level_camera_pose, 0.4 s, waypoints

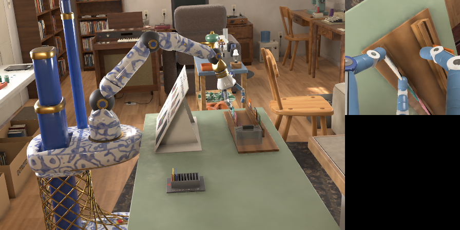R 259 657 2056, 34 94 2, 49 -16 -86, 62, tips 0 -38 147, 34 19 147, -33 20 147. Base. Camera 721, -2 32 95, 100 6 0
R565664764534594502549484414062t500500500i500500500m500500500 B500500500

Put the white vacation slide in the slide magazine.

R565662764534594501548484414057t500502499i497499500m502499500
